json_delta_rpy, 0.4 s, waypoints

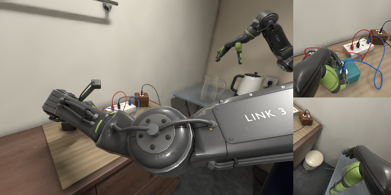R 413 -303 314, 0 0 -100, 100 0 0, 96, tips 15 -12 123, 21 106 124, 4 106 125, -13 107 122, -28 104 102. L 632 350 78, -6 -59 -81, -98 18 -6, 10, tips 18 -29 106, 17 -65 108, 6 -44 71, -10 -41 61, -22 -40 56. Base. Camera 162 550 378, 67 -64 -38, -68 -74 5

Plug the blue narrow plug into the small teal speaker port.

{"right": {"position": {"x": 0.5, "y": 0.0, "z": -0.4}, "rotation": {"roll": 0.1, "pitch": 0.0, "yaw": 0.0}}, "left": {"position": {"x": -0.4, "y": 15.7, "z": 27.4}, "grip": 0.30, "thumb": {"thumb_x": -2.9, "thumb_y": 14.4, "thumb_z": 4.9}, "index": {"index_x": -2.9, "index_y": -17.5, "index_z": 5.0}, "middle": {"middle_x": 0.0, "middle_y": -0.1, "middle_z": 2.5}, "ring": {"ring_x": 0.0, "ring_y": 0.8, "ring_z": 5.1}, "little": {"little_x": 1.2, "little_y": 0.1, "little_z": 3.4}}, "base": {"forward": -0.1, "left": 0.1, "turn_left": 0.0}}
